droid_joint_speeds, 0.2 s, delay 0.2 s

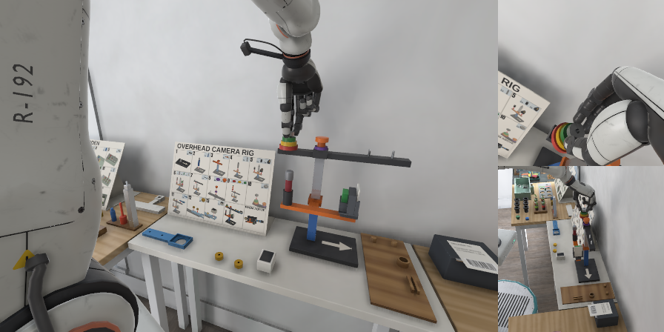R joints -7 4 93 -4 53 -30, 657 127 379, 1 1 -100, 95 32 1, 21, tips 25 43 177, 27 89 178, 4 82 178, -14 59 88, -31 57 80. Torso joints 472. Camera 74 -211 481, 72 62 -31, 65 -76 1

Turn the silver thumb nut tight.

[0.00, 0.00, 0.00, 0.00, 0.00, 0.00, 0.80, 0.013, -0.048, 0.009, 0.006, 0.036, 0.006, -0.013, 0.023, 0.007, 0.000, 0.000, 0.000, 0.000, 0.000, 0.000, 0.000]
